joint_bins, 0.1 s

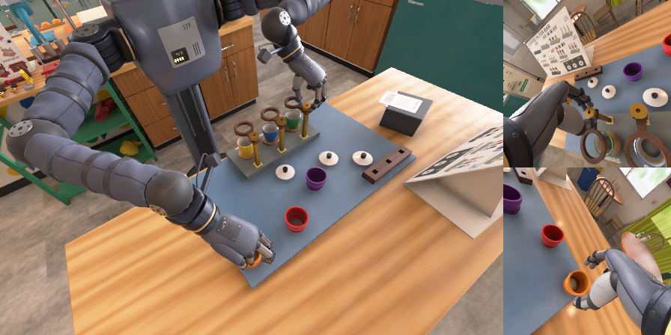R joints 83 41 -87 73 83 -50 3, 685 -210 93, 0 0 -100, 86 50 0, 71, tips 15 4 124, 24 90 126, 6 90 125, -10 41 66, -21 39 60. L joints 101 45 -98 125 60 -93 102, 491 170 166, 0 0 -100, -92 -38 0, 18, tips 16 -29 124, 24 -62 125, 6 -62 126, -10 -41 58, -21 -40 53. Torso joints 701. Base. Camera 860 -269 589, -54 32 -78, 61 78 -10

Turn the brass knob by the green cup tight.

128 128 128 128 128 128 128 188 128 128 128 128 128 128 128 128 128 128 128 128 128 128 128 127 142 130 129 132 156 83 8 128 128 128 128 129 128 128 129 128 128 128 128 128 128 128 127 128 128 128
